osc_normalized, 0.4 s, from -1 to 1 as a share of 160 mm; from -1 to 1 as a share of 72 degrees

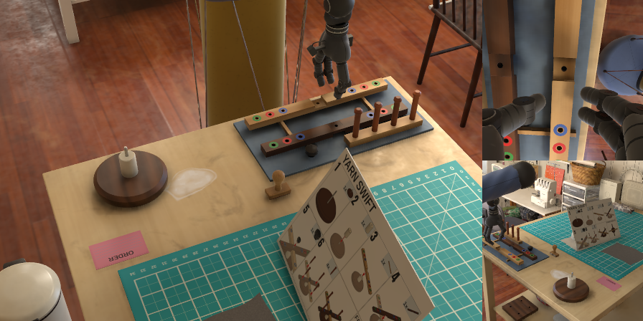R 600 145 981, 0 0 -100, -97 -25 0, 46, tips 0 -35 176, 15 33 178, -15 33 178. Base. Camera 2104 -316 2163, -72 9 -69, 15 99 -2

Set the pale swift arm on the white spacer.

[0.010, -0.004, -0.209, 0.000, 0.000, 0.000, 0.46, 0.000, 0.026, -0.005, 0.000, -0.022, 0.000, 0.000, -0.020, 0.000, 0.000, 0.000, 0.000]
